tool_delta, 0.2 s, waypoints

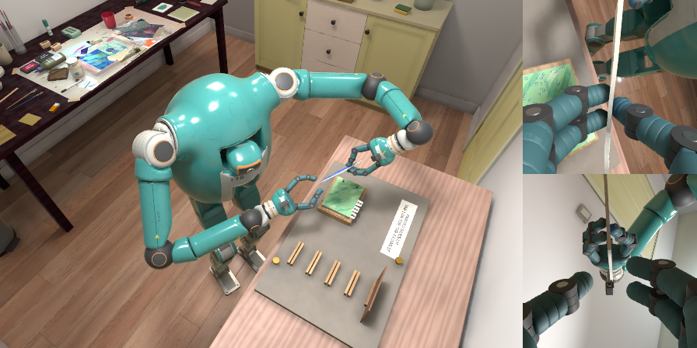R 175 896 689, 88 -28 38, -48 -52 71, 26, tips 0 -22 145, 12 21 147, -12 21 147. L 298 869 749, -66 75 10, -48 -52 71, 0, tips 0 9 145, 12 -7 146, -12 -7 146. Base. Camera 1100, 0 77 64, 100 0 0

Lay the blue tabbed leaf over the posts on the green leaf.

R501501539502500500491t500505500i500494500m500494500 L500500500t500492496i500506497m500506497 B500500500
